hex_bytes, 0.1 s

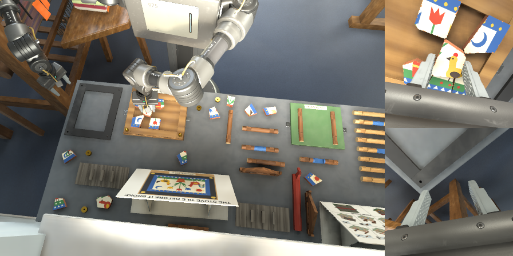R -592 1057 595, 0 100 0, -53 0 -85, 64. L -204 1127 517, -3 99 -11, -100 -4 -3, 46. Base. Camera 1179, 1 94 35, 100 -1 0

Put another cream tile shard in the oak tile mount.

8008008008008008006A78017F780781B7E1800A83800800800
